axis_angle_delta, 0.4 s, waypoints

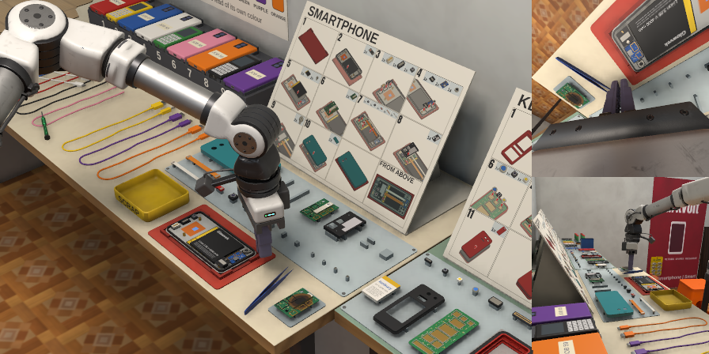R 678 -210 43, 2 -1 -100, 62 78 1, 4. Camera -232 -897 949, 67 49 -56, 57 -82 -5

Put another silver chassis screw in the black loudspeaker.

position: -3.1 3.8 0.0; rotation: -0.02 0.01 1.00 46.4; gripper: 0.6
